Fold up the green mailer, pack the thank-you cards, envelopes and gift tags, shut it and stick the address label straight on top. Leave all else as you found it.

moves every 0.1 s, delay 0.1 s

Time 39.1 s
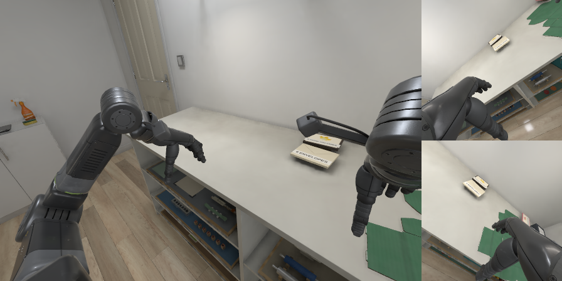C528 R561567309500600500570500571096t515488623i521606624m504606625r487607622l472604602e596525231 L476569352500600500430500429096t515512623i521394624m504394625r487393622l472396602e403573322 E545521

hold
hold
hold
hold
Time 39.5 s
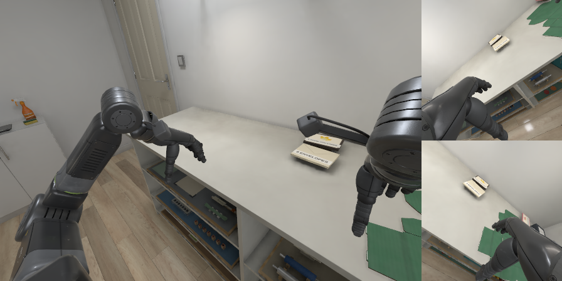C528 R561567309500600500570500571096t515488623i521606624m504606625r487607622l472604602e596526231 L476569352500600500430500429096t515512623i521394624m504394625r487393622l472396602e403573322 E545521

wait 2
E498501
E482506
E453515
E418527
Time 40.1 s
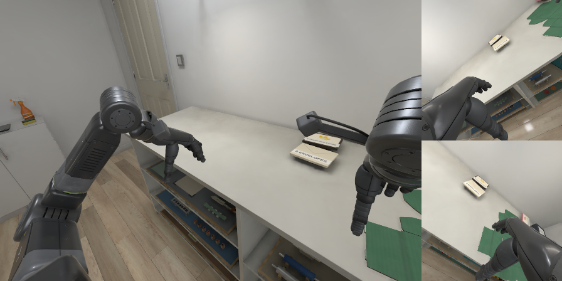C528 R560567310500600500570500572096t515488623i521606624m504606625r487607622l472604602e596525232 L474569352500600500430500428096t515512623i521394624m504394625r487393622l472396602e402573321 E544522

E388536
E373542
E375541
E396534
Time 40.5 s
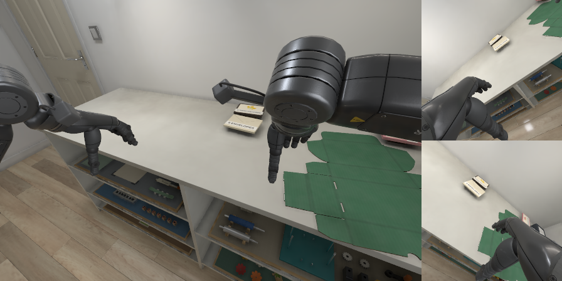C539 R518563330500600500531500595096t515488623i521606624m504606625r487607622l472604602e584522276 L422565330500600500469500405096t515512623i521394624m504394625r487393622l472396602e370569270 E518530

E430523
hold
hold
hold
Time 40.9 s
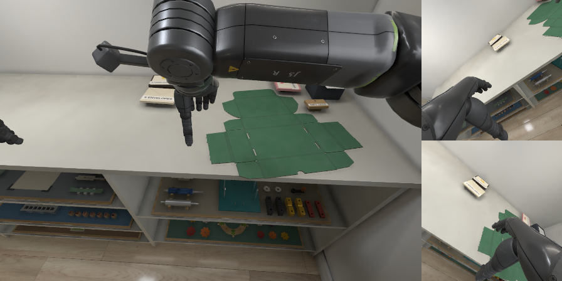C545 R488561332500600500503500600096t515488623i521606624m504606625r487607622l472604602e567520300 L397563305500600500497500400096t515512623i521394624m504394625r487393622l472396602e364567233 E501536

hold
hold
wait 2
Rt511507502i500505498m500502500
Rt543532499i502515493m500510498r500506498l499501499
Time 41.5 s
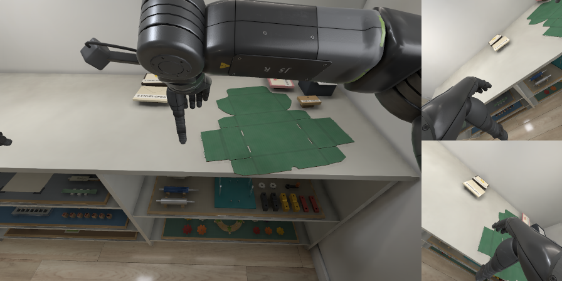C545 R486561332500600500501500600096t515488623i521606624m504606625r487607622l472604602e566519301 L395563303500600500499500400096t515512623i521394624m504394625r487393622l472396602e364567231 E500536

Rt559563483i504530481m500524494r498514495l496506496
Rt543584463i505528479m500538483r496527485l492513490
Rt499585453i504523479m500534480r496529481l491515487
Rt482554468m501516488r497520485l492512488
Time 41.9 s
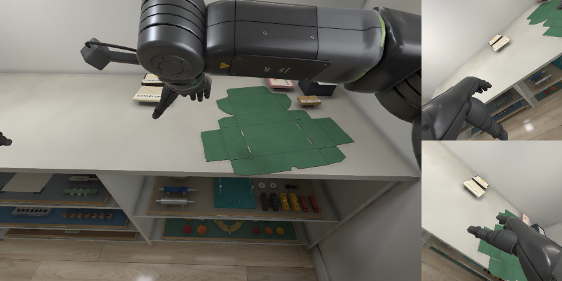C545 R486561332500600500501500600049t579578589i526638603m504646610r484634608l465615595e566519301 L395563303500600500499500400096t515512623i521394624m504394625r487393622l472396602e364567231 E500536

Ri501505494m501508492r499510491
Rt488507498i500501499r499504495
Rt494504498m500503497
Rt496502499l499503496
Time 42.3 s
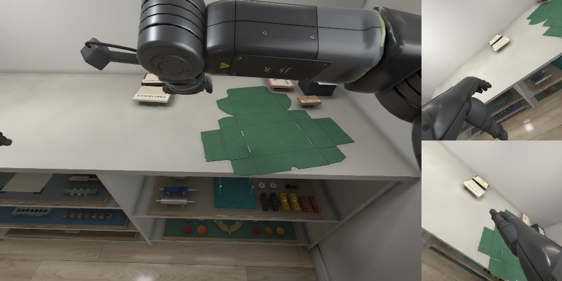C545 R486561332500600500501500600031t558602576i527644597m505654602r483644599l461619590e566519301 L395563303500600500499500400096t515512623i521394624m504394625r487393622l472396602e364567231 E500536

R500500498499499501500m500500499
R498502496497498502500
R497504493495498503500m500500499e500500500
R495506491493497504500e500500500
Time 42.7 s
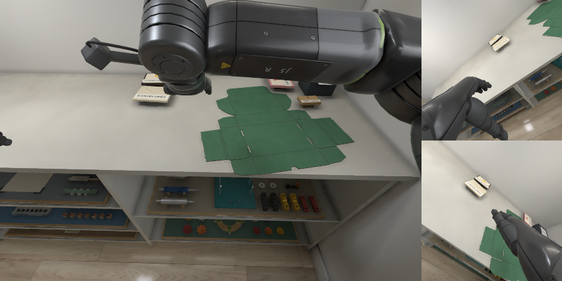C545 R485562331498600497499503600030t555604575i527644597m505653602r482645597l460619590e566520301 L395563303500600500499500400096t515512623i521394624m504394625r487393622l472396602e364567231 E500536

R493507488492496505500m500500501e502501500
R491508485490495506500e501503501
R489508483488494508500e503504501
R487507481486493510500e505503500
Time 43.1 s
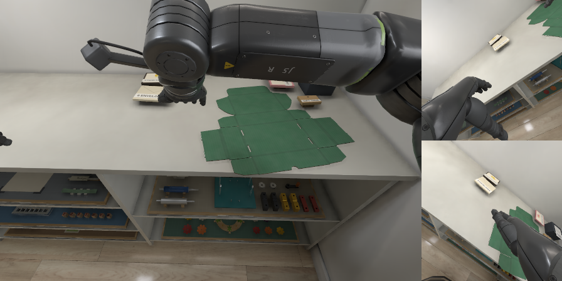C545 R482565326492599485493514599030t555604575i527644597m505654602r482645597l460619590e567521301 L395563303500600500499500400096t515512623i521394624m504394625r487393622l472396602e364567231 E500536

R486507478484493511500m500500499e505504500
R484504476483494513500m500501499e505505502
R482501474482495515500m500500499e504507502
R481497473480495517500e506508502
